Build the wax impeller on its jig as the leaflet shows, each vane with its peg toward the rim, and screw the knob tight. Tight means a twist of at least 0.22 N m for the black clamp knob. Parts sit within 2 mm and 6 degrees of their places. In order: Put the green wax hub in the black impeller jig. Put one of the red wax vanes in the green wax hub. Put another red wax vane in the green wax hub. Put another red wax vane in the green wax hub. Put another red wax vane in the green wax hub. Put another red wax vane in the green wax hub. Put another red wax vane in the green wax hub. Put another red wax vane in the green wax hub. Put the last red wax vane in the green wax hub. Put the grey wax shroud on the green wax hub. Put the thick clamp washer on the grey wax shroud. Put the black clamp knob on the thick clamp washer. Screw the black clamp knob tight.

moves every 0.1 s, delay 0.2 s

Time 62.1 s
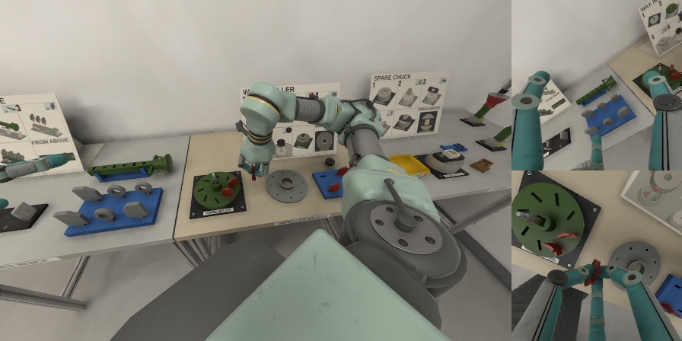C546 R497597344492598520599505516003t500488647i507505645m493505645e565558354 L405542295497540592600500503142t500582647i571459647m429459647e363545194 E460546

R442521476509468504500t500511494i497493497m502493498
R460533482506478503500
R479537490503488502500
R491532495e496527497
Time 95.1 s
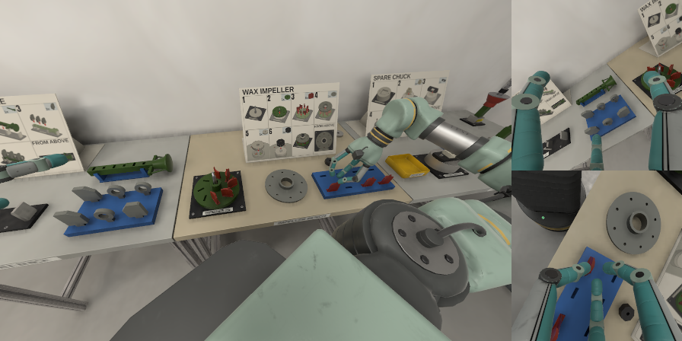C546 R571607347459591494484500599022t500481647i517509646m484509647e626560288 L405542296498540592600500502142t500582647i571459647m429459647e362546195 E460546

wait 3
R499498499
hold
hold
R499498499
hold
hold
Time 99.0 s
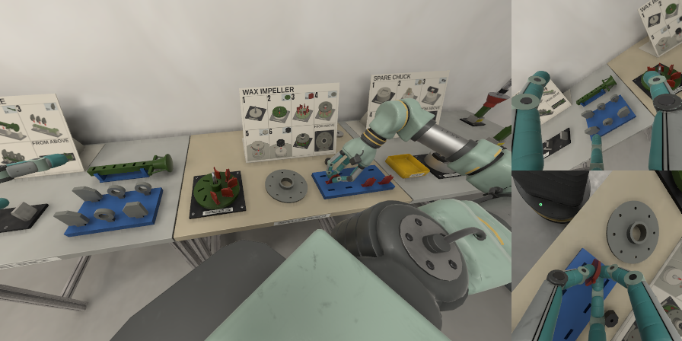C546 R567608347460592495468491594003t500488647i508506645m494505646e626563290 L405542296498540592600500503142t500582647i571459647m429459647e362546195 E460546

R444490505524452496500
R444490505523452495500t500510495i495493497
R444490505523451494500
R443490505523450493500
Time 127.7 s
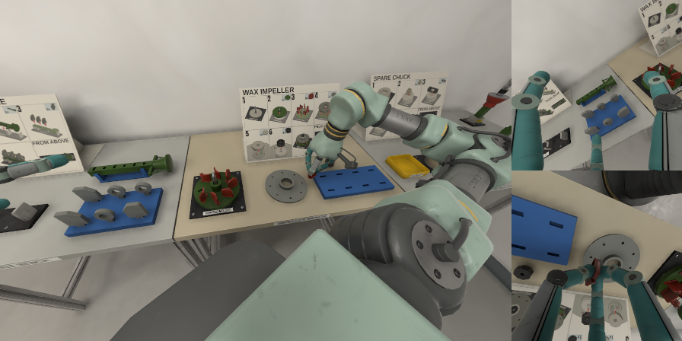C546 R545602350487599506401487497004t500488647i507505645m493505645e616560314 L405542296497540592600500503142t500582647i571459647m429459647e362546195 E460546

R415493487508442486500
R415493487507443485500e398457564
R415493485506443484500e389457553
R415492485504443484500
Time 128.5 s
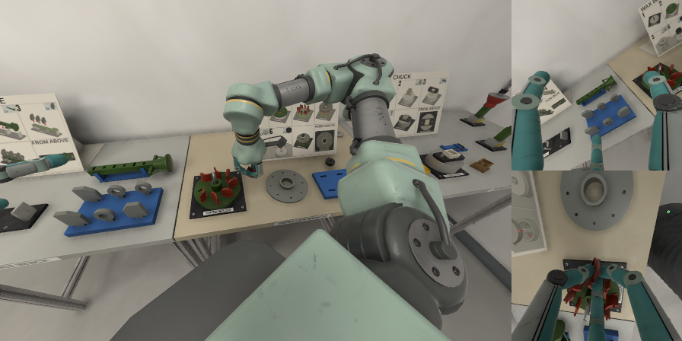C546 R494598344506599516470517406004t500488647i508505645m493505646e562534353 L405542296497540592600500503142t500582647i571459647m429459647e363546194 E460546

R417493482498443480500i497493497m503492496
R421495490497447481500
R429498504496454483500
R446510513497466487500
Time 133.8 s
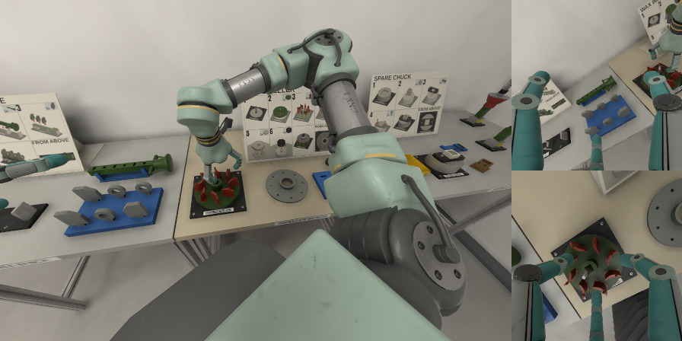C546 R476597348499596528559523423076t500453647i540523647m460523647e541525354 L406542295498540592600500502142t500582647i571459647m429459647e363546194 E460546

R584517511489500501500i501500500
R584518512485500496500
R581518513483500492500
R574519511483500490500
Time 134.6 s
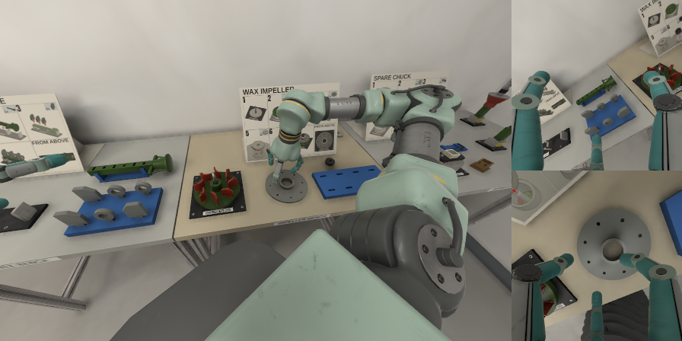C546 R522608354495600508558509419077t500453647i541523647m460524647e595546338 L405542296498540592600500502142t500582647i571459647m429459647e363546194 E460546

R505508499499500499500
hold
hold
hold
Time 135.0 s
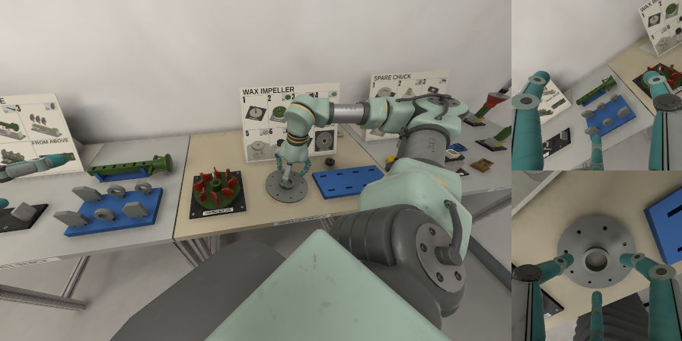C546 R531614355499600500559500419077t500453647i541523647m460524647e598549335 L405542296498540592600500503142t500582647i571459647m429459647e363546194 E460546

hold
hold
R499498499
R498498498
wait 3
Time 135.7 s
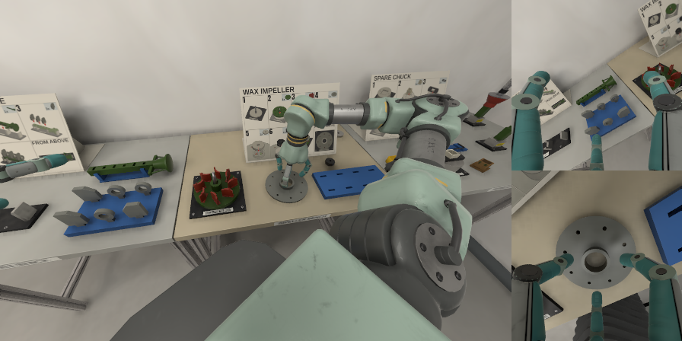C546 R531614355500600500559500419077t500453647i541523647m460524647e598549336 L405542296498540592600500503142t500582647i571459647m429459647e363546194 E460546

hold
R500504499
R500510500500499500500
R500518500
R500523500
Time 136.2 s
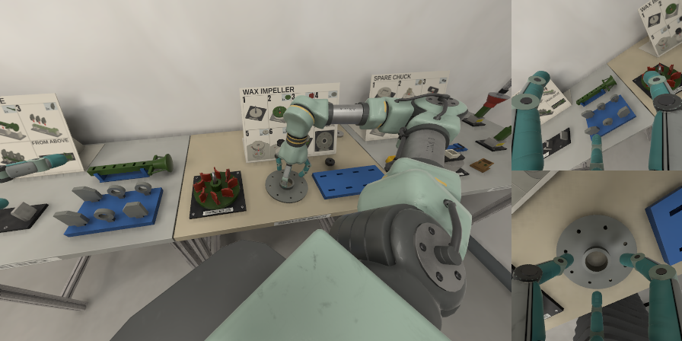C546 R530614354499600500559500419077t500453647i541523647m460524647e598549336 L405542296498540592600500503142t500582647i571459647m429459647e363546194 E460546

R500523499
R500519499
R500512499
hold
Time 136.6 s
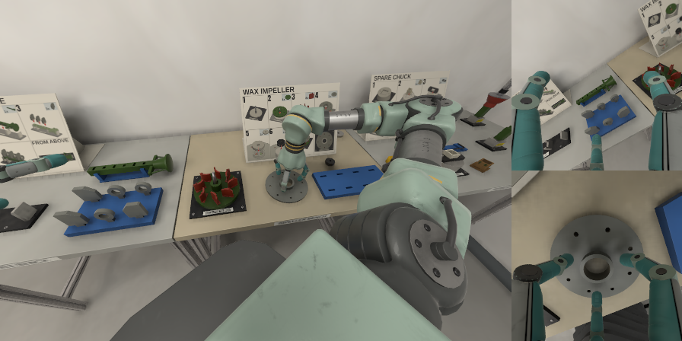C546 R530620355500600500559500419077t500453647i541523647m460524647e597550336 L405542296498540592600500503142t500582647i571459647m429459647e363546194 E460546

hold
hold
hold
Rt500504500i496498500m504498500
Rt500512500i489494500m510494500
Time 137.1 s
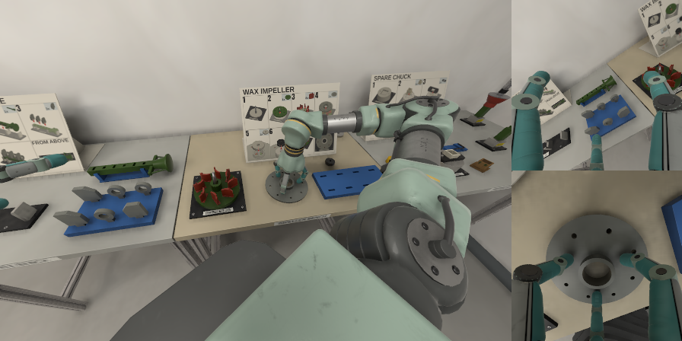C546 R530624355500600500559500419077t500453647i541523647m460524647e597550337 L405542296498540592600500503142t500582647i571459647m429459647e363546194 E460546

Rt500512500m511494500
Rt500513500i489494500m511493500
Rt500503499i497498499m503498499
Rt500508498i490495497m509494497
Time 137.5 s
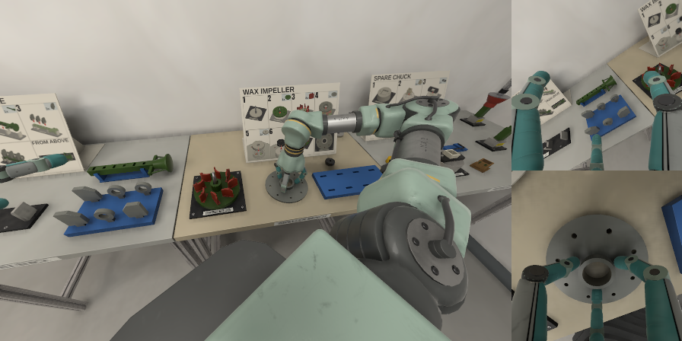C546 R530624355500600500559500419056t500464647i532518647m469518647e597550337 L405542296498540592600500503142t500582647i571459647m429459647e363546194 E460546

Rt500514495i483490493m517490493
Rt500517494i479488491m521488491
R500497499i480488492
R500491499
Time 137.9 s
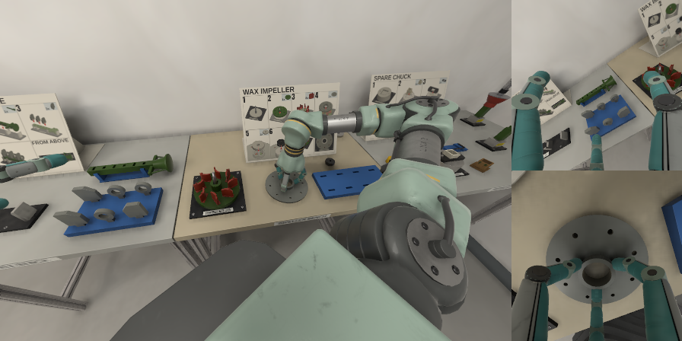C546 R530624355500600500559500419050t500467646i529517646m471516646e597550337 L405542296498540592600500503142t500582647i571459647m429459647e363546194 E460546

R499483499
R493470498
R483460496
R464456493500499499500
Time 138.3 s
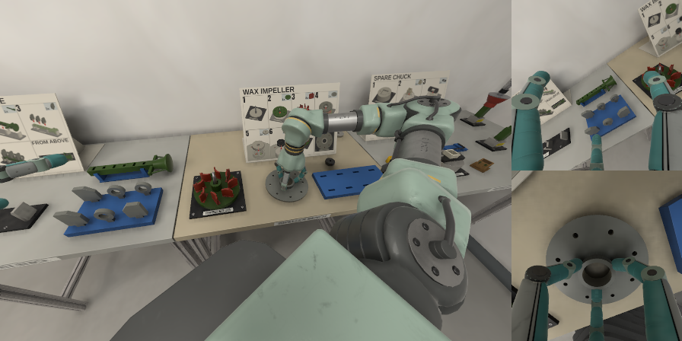C546 R530621355500600500559500419049t500468646i528517646m472516646e597550337 L405542296498540592600500503142t500582647i571459647m429459647e363546194 E460546

R445457491500498499500e450466531
R430460489500497499500
R423462488
R421463487500497500500i481487493
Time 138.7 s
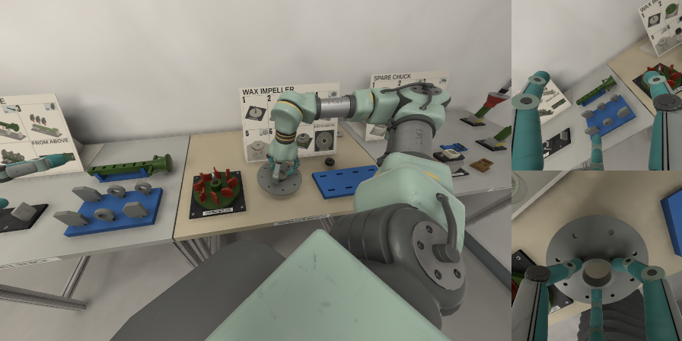C546 R522611354500600500560500420049t500468646i528517646m472516646e590545341 L405542296497540592600500503142t500582647i571459647m429459647e362546194 E460546

R421463486
R421464486500497501500
R420465486
R421473487500497501500
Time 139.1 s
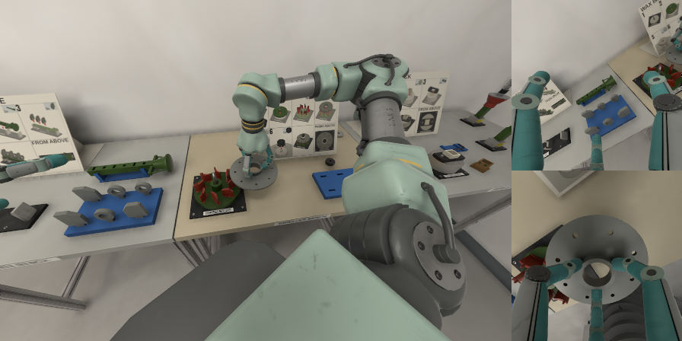C546 R496598351501600500562500422049t500468646i528517646m472516646e568534351 L405542295498540592600500503142t500582647i571459647m429459647e363546194 E460546

R425485488
R443508490
R464528493500499501500
R483535496
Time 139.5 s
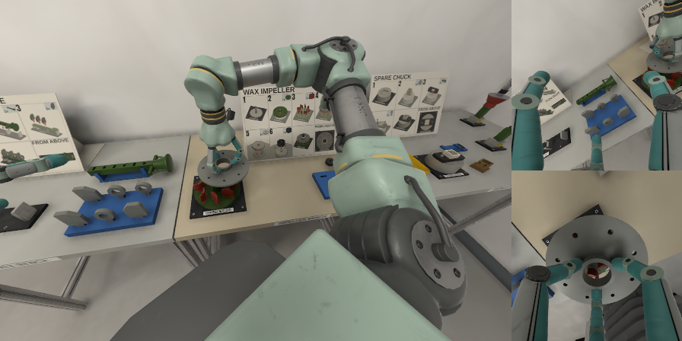C546 R475591348501600500564500423049t500468646i528517646m472516646e544527354 L405542295497540592600500503142t500582647i571459647m429459647e363546194 E460546

R495532498
R499520499i481487492m520490492
R501510499
hold
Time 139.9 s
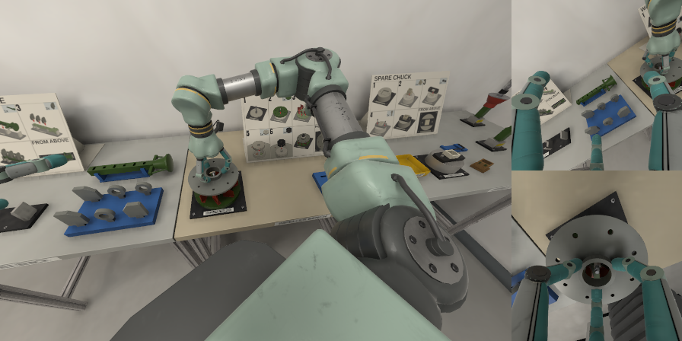C546 R466600346500600500565500424049t500468646i528517646m472516646e535532355 L406542295498540592600500503142t500582647i571459647m429459647e363546194 E460546

hold
hold
hold
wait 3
R502499500
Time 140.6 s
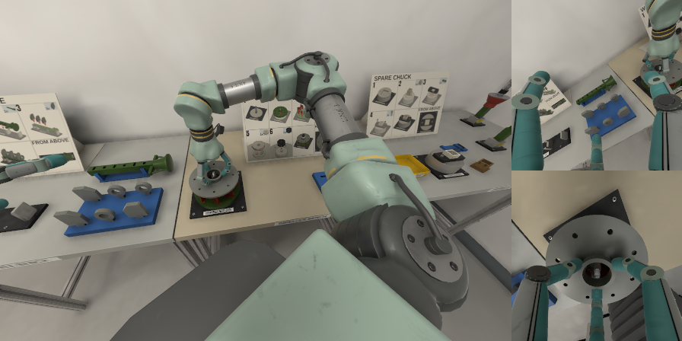C546 R465603346500600500565500424049t500468646i529516646m472517646e534533356 L405542295498540592600500503142t500582647i571459647m429459647e363546194 E460546

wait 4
R501498499
hold
hold
R501499499500499500500
R501502499500498499500
R501504500500497499500
R500506500
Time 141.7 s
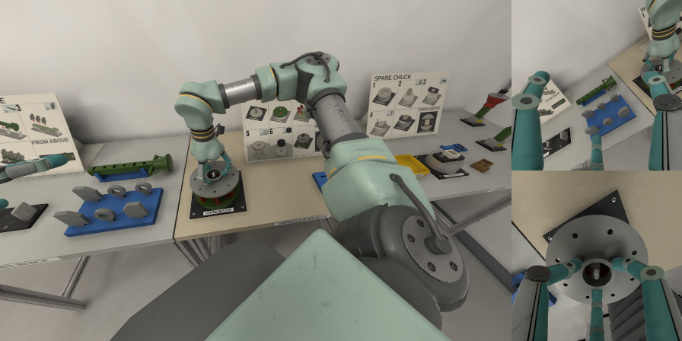C546 R466603347500600500565500424049t500468646i529516646m472517646e535533356 L406542295498540592600500503142t500582647i571459647m429459647e363546194 E460546

R500506500
R501507499
R501507499
R501506499
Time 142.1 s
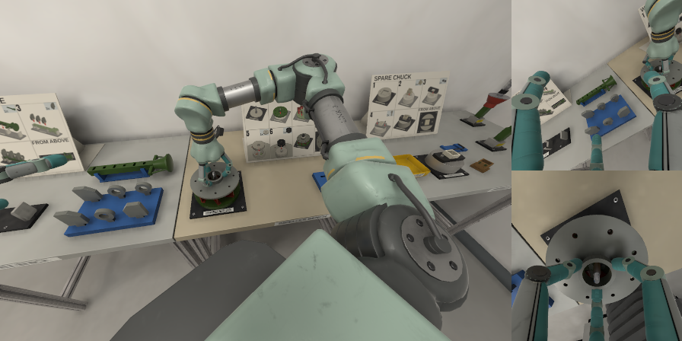C546 R466605347501600500567499426049t500468646i529516646m472517646e534534356 L406542295498540592600500503142t500582647i571459647m429459647e363546194 E460546

R501504499
R501502499
hold
hold
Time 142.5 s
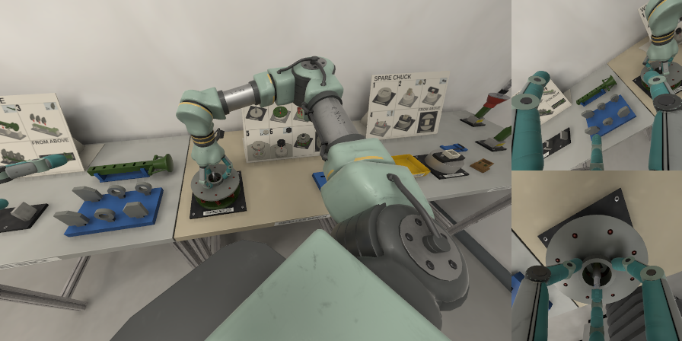C546 R466607347501600500567499426049t500468646i529516646m472517646e534536356 L406542295498540592600500503142t500582647i571459647m429459647e363546194 E460546

R501501499t500510497i487491495m513493496 L496501495497499502500
Rt500502499i497498499m503498499 L489504490494497504500
Rt500499500i501500500m499501500 L477509481487495507500
R501499500t500498500i502501500m498501500 L466515472481492511500
R501493500t500497500i502502500m497502500 L453521463475490515500
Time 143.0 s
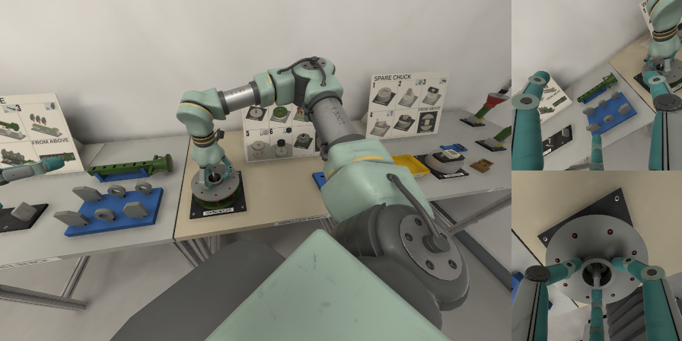C546 R466608347501600500567500426051t500466646i530517646m471517646e534536356 L404543294495543590600503504142t500582647i571459647m429459647e363545193 E460546

R502485500t500495500i504503500m495503500 L445525455470488518500
R506471501t500490500i509505500m490505500e505480496 L439528451467486520500
R515462504m492504500e515476495 L439529449466485520500
R535465510t500494500 L442527453469486520500
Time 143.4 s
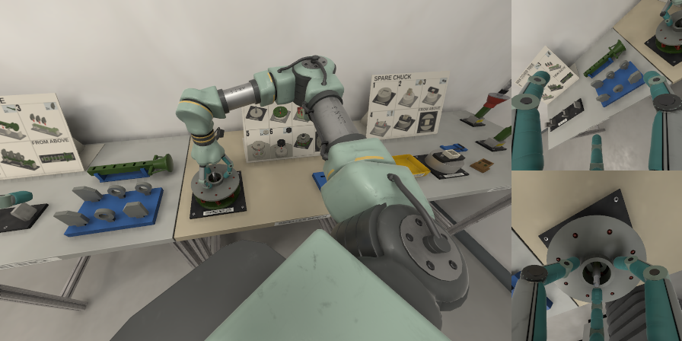C546 R466606347501600500567499426058t500463646i532519647m468519646e534535356 L391549285481559579598517510142t500582647i571459647m429459647e365540186 E460546

R555475517 L449524457472487518500
R571486522 L460518467478490515500
R580493525 L472513476483492511500
R583497526 L483507486490495507500
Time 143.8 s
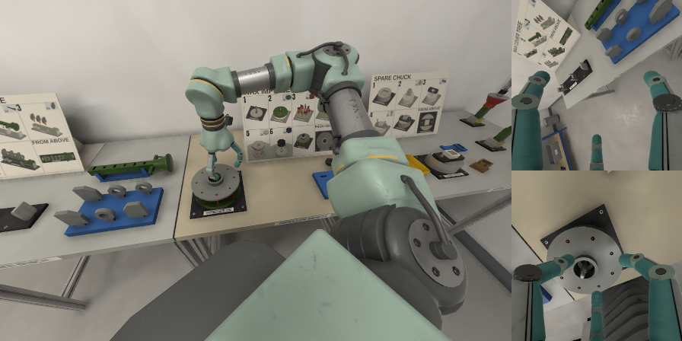C546 R473597349501600500567500426075t500455646i540522646m461523646e543529355 L372558270458574552590541514142t500582647i571459647m429459647e367536180 E460546

R584498526
R583498526501500500500
R583498525
R583498525
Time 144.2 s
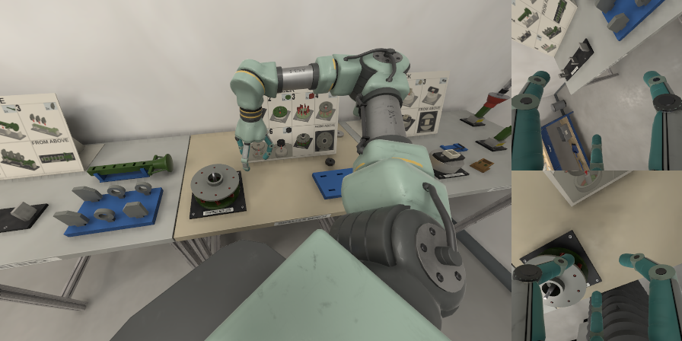C546 R500595358500600500567500426075t500454646i540523646m461523646e567531351 L364562264448576538585551514142t500582647i571459647m429459647e366534179 E460546

R583498525
R583498526
R583499526
R583498526
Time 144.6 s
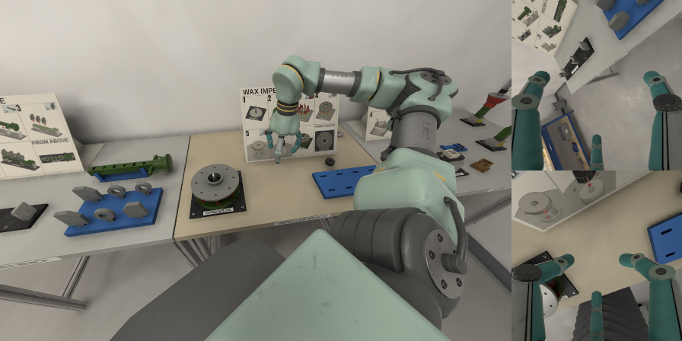C546 R525595366499600501567501426075t500454646i540523646m461523646e589539341 L364562264447576538585552514142t500582647i571459647m429459647e366534179 E460546

R581499525
R575498523
R566498519
R551497515
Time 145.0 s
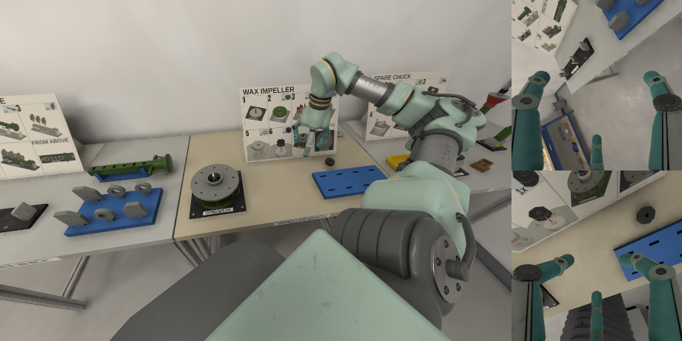C546 R550595373499600500567501426075t500454646i540523646m461523646e603549331 L364562264447576538585552514142t500582647i571459647m429459647e366534179 E460546

R537497511
R522497506
hold
hold
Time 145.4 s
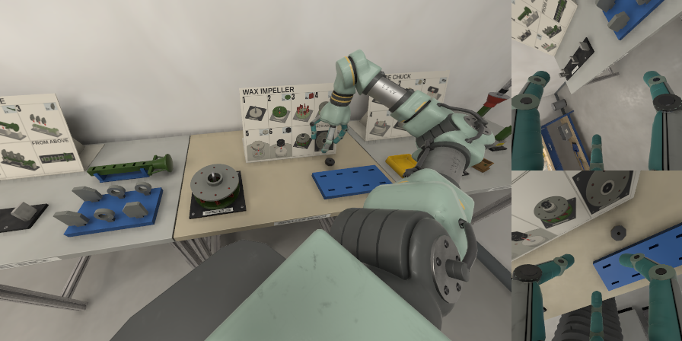C546 R566595378499600500567501426075t500454646i540523646m461523646e608555326 L364562264447576538585552514142t500582647i571459647m429459647e366534180 E460546

hold
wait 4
R499498499 L500498497
R498498498
hold
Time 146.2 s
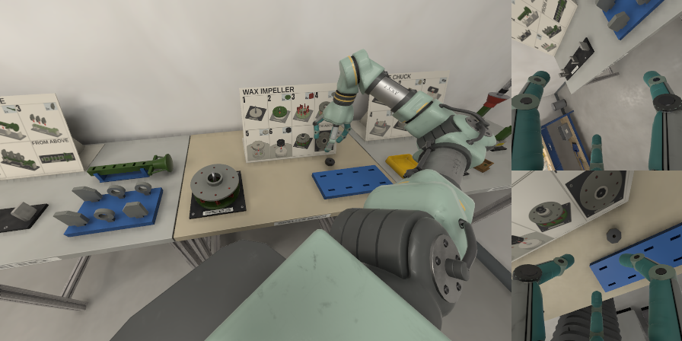C546 R567595379500600501567501426075t500454646i540523646m461523646e608556325 L364562264447576538585552514142t500582647i571459647m429459647e366534180 E460546

hold
hold
hold
B500497500
B499488500
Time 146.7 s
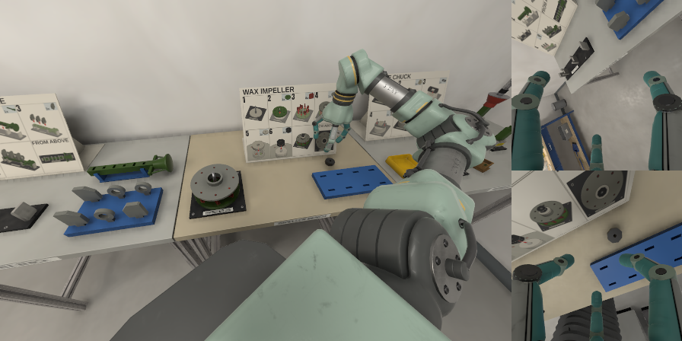C546 R567595378500600501567501426075t500454646i540523646m461523646e608555325 L364562264447576538585552514142t500582647i571459647m429459647e366534179 E460546

B497476499
B495463499
B493452498
B492444498
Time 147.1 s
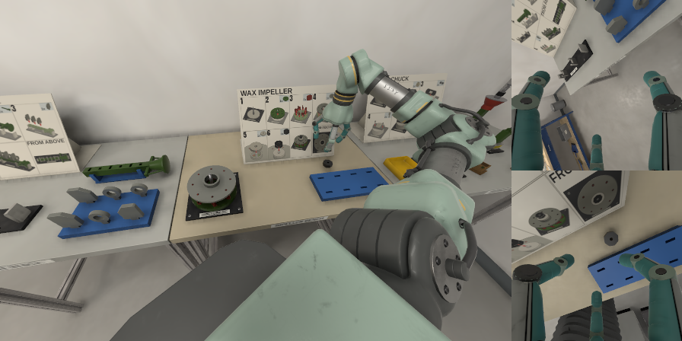C545 R568594379501600501567500426075t500454646i540523646m461523646e609556325 L364563264448576538585551514142t500582647i571459647m429459647e367534179 E461546

B492439498
B492438498
B492440498
B493445498
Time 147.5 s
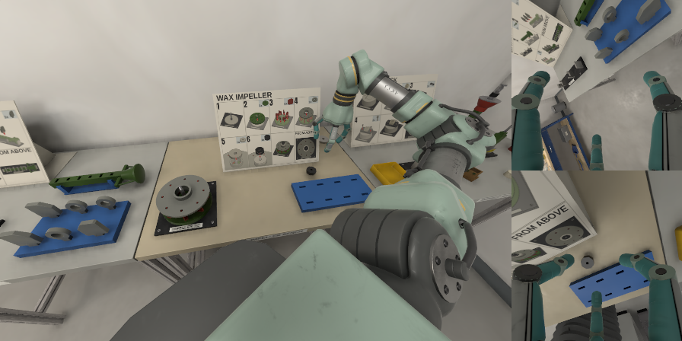C546 R567595378500600501567501426075t500454646i540523646m461523646e605556323 L364562264447576538584552514142t500582647i571459647m429459647e363534178 E460546

R499497498 B494452498
B495462498
B497474499
B498487500
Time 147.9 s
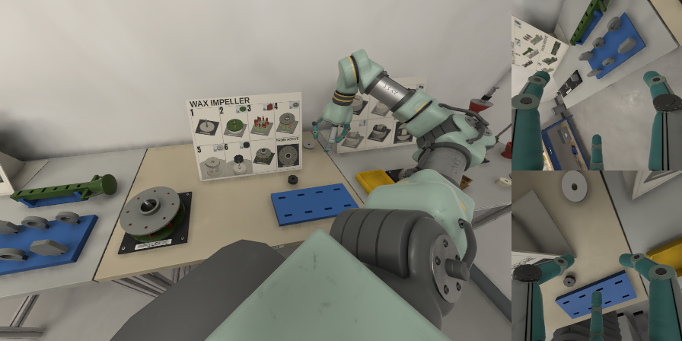C546 R566595378500600500567501426075t500454646i540523646m461523646e605555324 L363561263447576538584552514142t500582647i571459647m429459647e363534177 E460546

hold
hold
hold
hold
